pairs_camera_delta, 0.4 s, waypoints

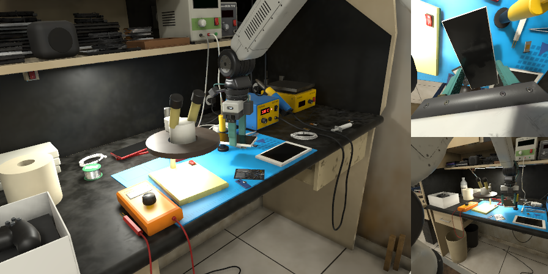R 98 0 928, 5 94 35, 43 -34 84, 72. Camera 420, -5 -93 -35

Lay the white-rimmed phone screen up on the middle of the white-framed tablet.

position x=+71 y=-8 z=+21 rotation rx=-1.2 ry=-23.8 rz=-9.2 grip=-12
